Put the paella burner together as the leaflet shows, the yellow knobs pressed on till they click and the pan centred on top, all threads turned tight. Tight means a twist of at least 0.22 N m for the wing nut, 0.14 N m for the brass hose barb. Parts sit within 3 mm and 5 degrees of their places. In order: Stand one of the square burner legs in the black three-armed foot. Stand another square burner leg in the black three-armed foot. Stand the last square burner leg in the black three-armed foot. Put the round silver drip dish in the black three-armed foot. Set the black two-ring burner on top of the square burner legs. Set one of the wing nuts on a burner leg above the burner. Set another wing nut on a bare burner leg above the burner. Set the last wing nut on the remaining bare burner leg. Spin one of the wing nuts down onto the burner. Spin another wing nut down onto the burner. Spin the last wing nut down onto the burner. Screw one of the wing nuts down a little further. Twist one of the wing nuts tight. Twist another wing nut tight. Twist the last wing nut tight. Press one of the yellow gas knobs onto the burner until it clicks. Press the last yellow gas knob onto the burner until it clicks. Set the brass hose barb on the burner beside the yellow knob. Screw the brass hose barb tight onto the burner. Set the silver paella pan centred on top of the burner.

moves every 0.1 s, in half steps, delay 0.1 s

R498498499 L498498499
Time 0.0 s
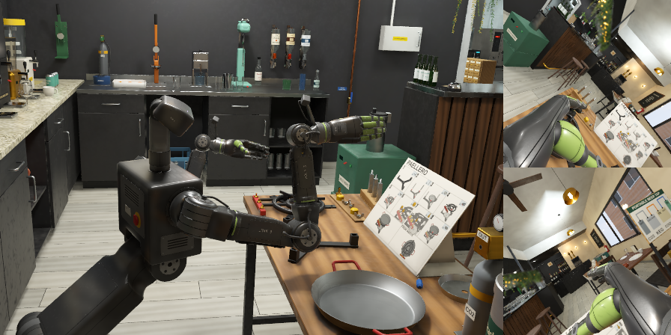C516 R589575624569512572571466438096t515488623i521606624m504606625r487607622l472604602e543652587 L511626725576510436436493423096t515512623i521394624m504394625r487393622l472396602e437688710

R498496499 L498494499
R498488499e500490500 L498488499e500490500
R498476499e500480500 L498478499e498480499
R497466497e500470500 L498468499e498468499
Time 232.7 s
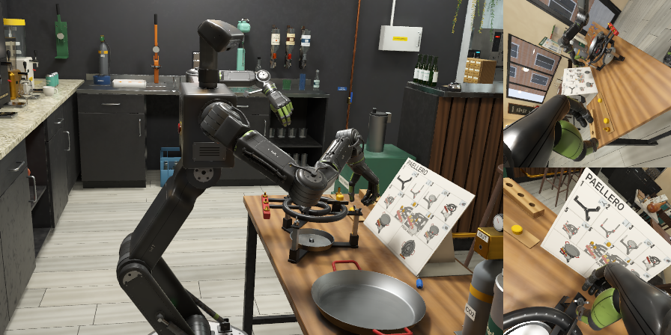C516 R596643645482598499595517526027t515526624i521568625m504568625r487569622l472570609e542612575 L541609787542591505468510594026t516474625i524433625m506433625r490460566l479461560e443568796

R494526500504484498500
R494524498t500503500i500496500m500496500r500494500l501495500
R497514497
Rt500503500i500496500m500496500r500494500l500495500
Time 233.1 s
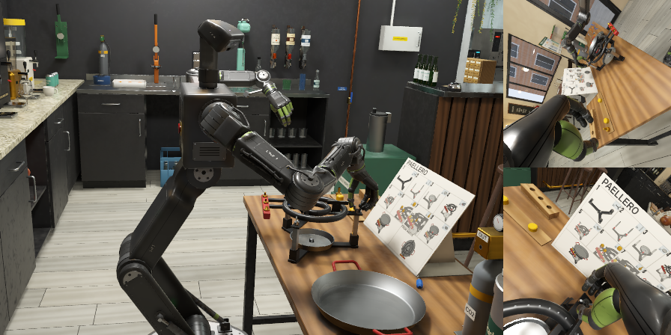C516 R596647645483599500593516533023t515529624i521566625m504566625r487566622l472568609e540613574 L541609787542591505468510594026t516474625i524433625m506433625r490460566l479461560e443568796

Rt500502501i500496500m500496500r500494500l500495500
Rt500502501i500496500m500496500r500494500l500495500
R497498497t500503500i500496500m500496500r500494500l500495500
Rt500505500i500496500m500495500r500494500l500495500
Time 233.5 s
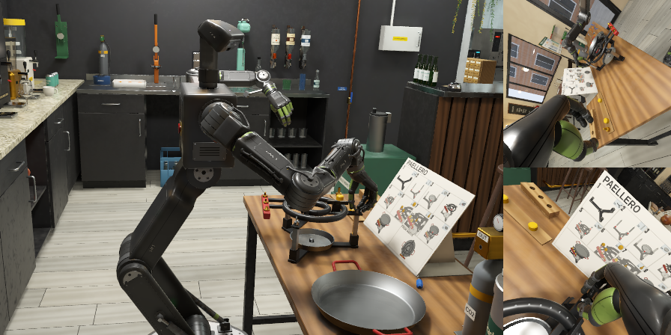C516 R596648645483599500593516533015t515531624i521561625m504561625r487558622l472561609e540614574 L541609787542591505468510594026t516474625i524433625m506433625r490460566l479461560e443568796

Rt500505500i500496500m500498500r500494500l500495500
Rt500504500i500496500m501501500r500499499l500495500
Rt500499500i500495500l500495500
Ri500495500
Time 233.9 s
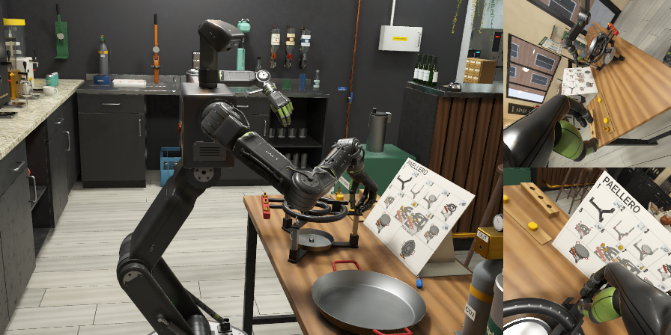C516 R596648645483599500593516533009t515534625i521556625m504560626r487556622l472555609e540613574 L541609788542591505468510594026t516474625i524433625m506433625r490460566l479461560e443568796

Ri500495500
Rt501511497i499497498m500497499r501498499l500501500
Rt503524492i499492496m500494498r501496499
Rt504531487i499489494m500491497r501496498
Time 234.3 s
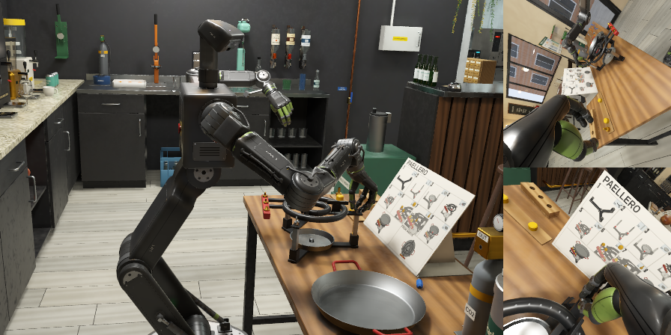C516 R595648645483599499593516533004t515536624i521550624m504560625r487557622l472554609e540614574 L541609787542591505468510594026t516474625i524433625m506433625r490460566l479461560e443568796

Rt504531486i499488494m500491496r501495498
R501498498500504500500t504531485i499487494m500490496r501494497
R501498498497516500500
R503498500494528500500
